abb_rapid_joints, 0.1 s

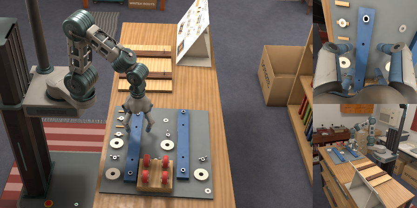R joints 43 -19 -3 132 -1 52 17, 425 -219 88, 0 1 -100, 76 -64 -1, 94, tips 0 -57 158, 57 0 157, 0 56 158, -56 0 157. Torso joints 588. Base. Camera 496 -1463 1308, 0 75 -67, 100 2 2
MoveAbsJ [43.2,-19.4,-3.5,131.8,-0.6,52.0,16.8], vmax, fine, tool0;
g_MoveTo 94.0;
Set_thumb [0.0,-56.9,157.7];
Set_index [56.5,0.0,157.2];
Set_middle [0.0,56.2,157.5];
Set_ring [-56.3,0.0,157.2];
Set_torso [588.0];
Set_base [0.0,0.0,0.0];

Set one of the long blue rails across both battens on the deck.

MoveAbsJ [46.8,-16.8,-0.6,129.9,-0.2,50.6,16.2], vmax, fine, tool0;
g_MoveTo 94.4;
Set_thumb [0.0,-57.3,157.6];
Set_index [56.9,0.0,157.2];
Set_middle [0.0,56.5,157.6];
Set_ring [-56.9,0.0,157.3];
